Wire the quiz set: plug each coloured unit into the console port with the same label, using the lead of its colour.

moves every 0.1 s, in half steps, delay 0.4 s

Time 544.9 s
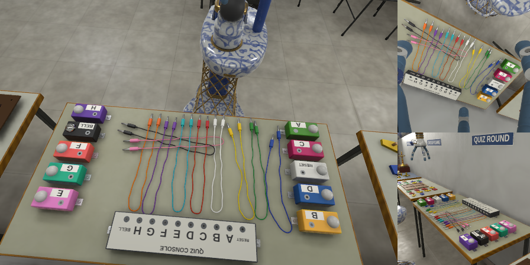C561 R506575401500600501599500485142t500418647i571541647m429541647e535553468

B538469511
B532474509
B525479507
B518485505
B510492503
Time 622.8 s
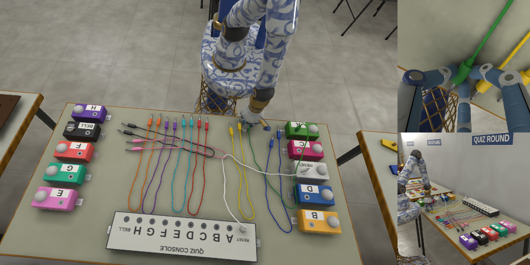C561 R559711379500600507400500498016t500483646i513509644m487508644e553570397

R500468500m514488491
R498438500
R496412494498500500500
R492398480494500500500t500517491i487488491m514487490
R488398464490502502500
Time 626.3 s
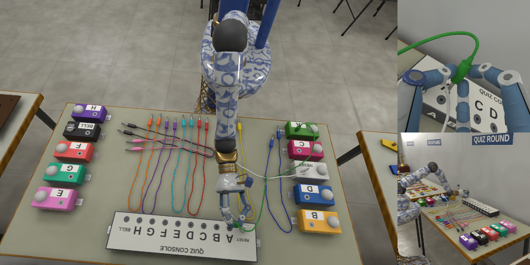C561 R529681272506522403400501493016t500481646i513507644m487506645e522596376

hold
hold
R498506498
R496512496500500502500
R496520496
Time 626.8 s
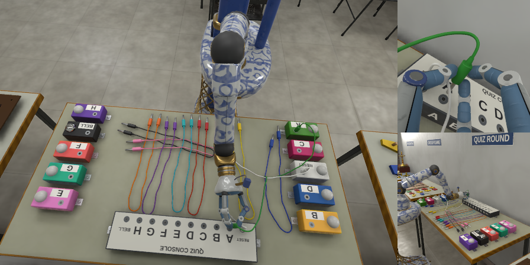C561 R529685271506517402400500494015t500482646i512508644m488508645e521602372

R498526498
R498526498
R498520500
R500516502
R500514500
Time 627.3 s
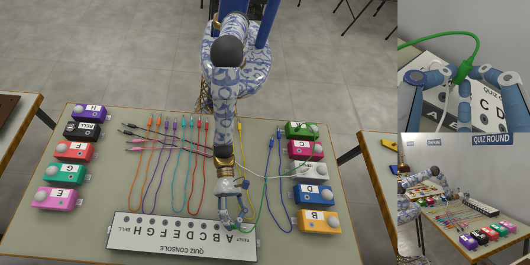C561 R528688271506517402400500494014t500483646i512508644m489508644e521604372

R500510500
R500508500e508506496
hold
hold
hold
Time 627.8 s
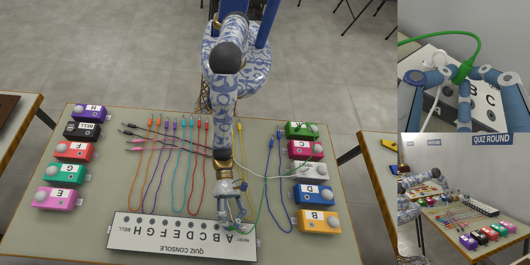C561 R528693271506517402400500494014t500483646i511508644m489508644e520609370

R500500502504500502500t500523487i479485484m523485483
R500500506506500502500t500524486i477484482m524485481
R500498508514500500500t500525486
R498498508522500500500
R500502504528500502500
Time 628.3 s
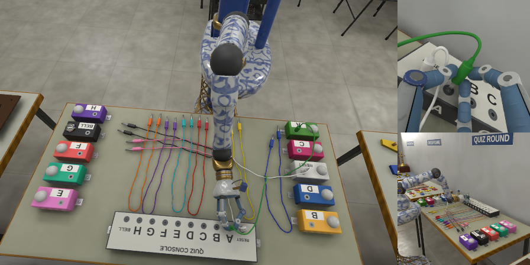C561 R528693271506517402400500494014t500483646i510508644m489508644e521610369

R500506502532500502500
R500510502530500502500
R500514504524500502500
R500516502516500500500
R500512502510500500500
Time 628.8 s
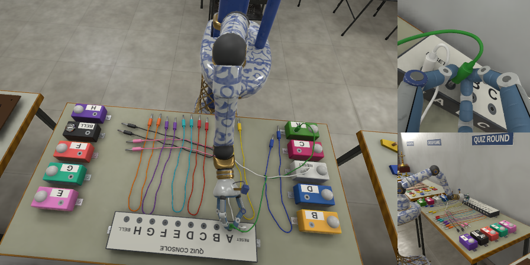C561 R528694271506533406400499493009t500483646i508508642m496508642e522603372

hold
hold
hold
R500500500500500500500
hold
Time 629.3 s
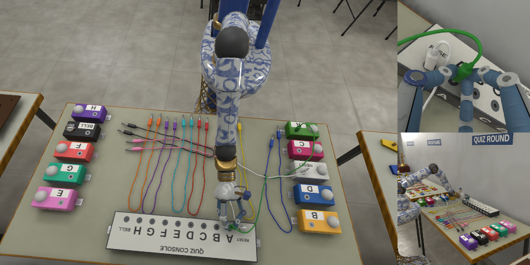C561 R528696271506546411400499493009t500483646i508508642m497508641e523599373

hold
hold
R500500500500500500500
hold
hold
hold
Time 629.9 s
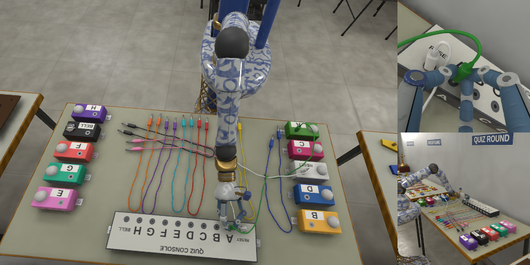C561 R528696271505546411400499494009t500483646i508508642m497508641e523599373

Rm518486485
R500502502502500500500t500522488i482487487m514488488
R498506506504500500500t500511494i494493496m502495497
R498508506t500498500i507501503m489503504
Rt500495500i511503504m485505505
Rt500494500i512504504m483506505
Ri510503503m488503503
Ri503501501m487503503
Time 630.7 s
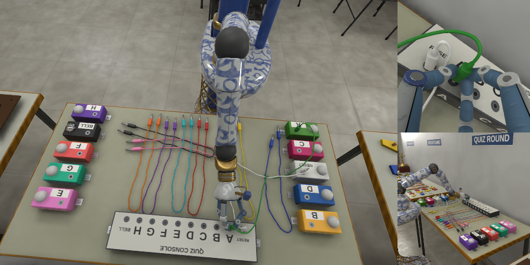C561 R528696271505546411400500494010t500482646i509508643m496508642e523599373

R498504500t500500501m487502504
R498504500i498500499m485503503
R498502500t500501500m484503504
R498496500504500500500m483503504
R498486500508500500500m483504504
R498472498514500500500
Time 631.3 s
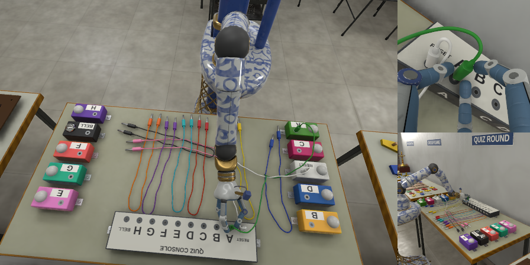C561 R528696272505547412400499493027t500476646i521512647m488510644e523599373

R500460496524500500500
R502458496526500500500m504500499
R502466498524500500500m506500498
R504480496518500500500t500504500i496498500m510497498
R508490494510500500500m508497499
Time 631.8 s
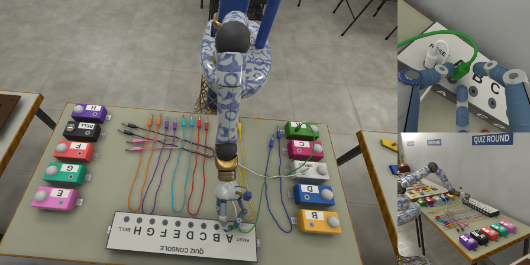C561 R528693272505552415400499494035t500478646i520512646m472513648e523596375

R508498492504500500500t500504500i496498500
R506502496t500504500i496497500m505498500
R502504498t500504500i496497500m505498500
R500504498t500504500i496497500m505497500
R500506498t500504500i496498500m500500499
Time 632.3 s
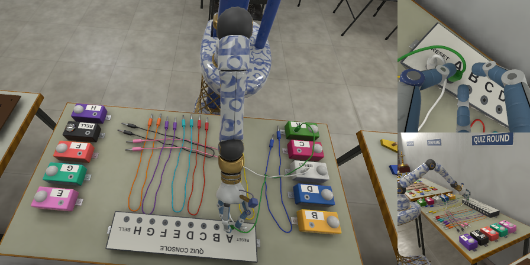C561 R528687271505567426400500493027t500480646i518511647m478512647e524590379

R500506498t500504500i496498500m499500499
R502512498t500504500i496498500
R500520500t500502500i496497500
R500530500t500499500i495497500
R500540500t500503499i495497498m503497499
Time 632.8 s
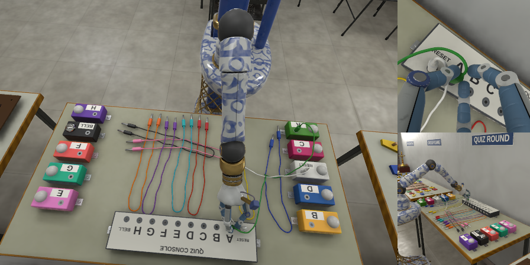C561 R529688270505567426400500494015t500486646i512507647m484510647e525591378

R498544500t500506497i491495494m507494496
R498538498t500505498i493496494m506494497
R498528502t500505498i493495495m507493497
Rt500506498i491494494m507492496
Rt500506498i490493494m508491496
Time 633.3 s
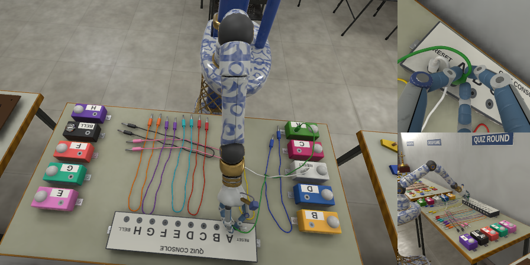C561 R529691270505566425400500494011t500489645i508505648m484512646e525593376

Rt500507497i489493493m509490495
Rt500508497i488492492m510490495
R496524500t500505498i491494494m508491496
R496520500t500497500i500499497m503495498
R496514500t500488502i509504500m497498501
R496508500t500486502i512506500m495499501
R496502504t500486503i512506501m494499501
R498498508t500488503i507504501m494500501
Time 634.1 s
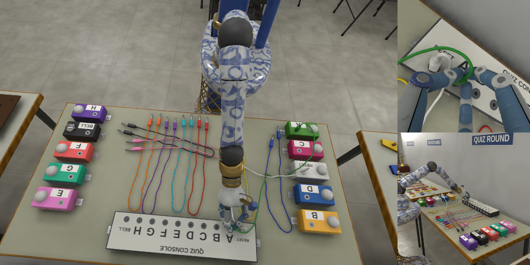C561 R530693270505566425400500493010t500491644i508506646m486513645e525595375

R496486522t500493502i502501501m498500501
R495480542t500495501
R499478568504500500500t500498501
R505474590508502502500t500501500
R511474606516502502500t500504500
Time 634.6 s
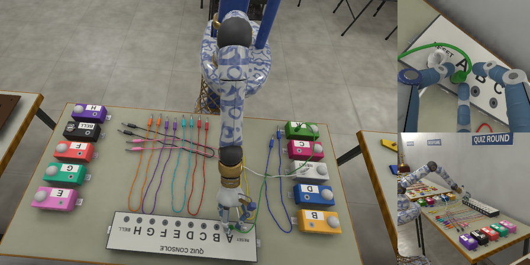C561 R529694271505567426400500494031t500476646i520511646m480511646e524594376

R519480610522504504500t500504499
R523486612528504504500t500503499
R529492608530506504500
R531496604534506504500
R533498602534506504500
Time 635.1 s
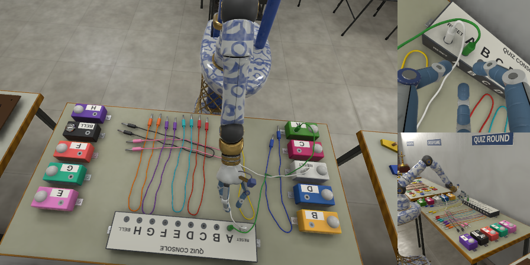C561 R529688290503571429400499494033t500473648i520511647m480511647e526580386

R533498604536506502500
R531498604534504500500e527472546
R531500602534504498500e511476542
R531504604536502496500
R531516602536502496500
